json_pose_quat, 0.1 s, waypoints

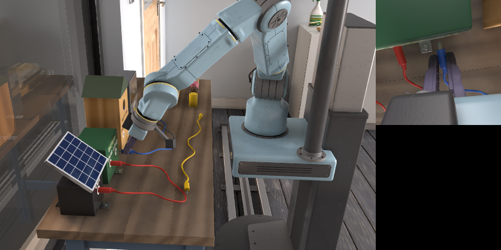R 483 358 57, 48 0 -88, 0 -100 0, 11. Base. Camera 287 1250 553, 4 -90 -43, -100 -5 2
{"arm": {"position": [0.483, 0.358, 0.057], "rotation": [0.002, 0.969, 0.001, 0.246], "gripper": 0.011}, "base": [0.000, 0.000, 0.000]}

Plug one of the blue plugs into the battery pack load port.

{"arm": {"position": [0.495, 0.359, 0.057], "rotation": [-0.003, 0.970, 0.009, 0.243], "gripper": 0.000}}
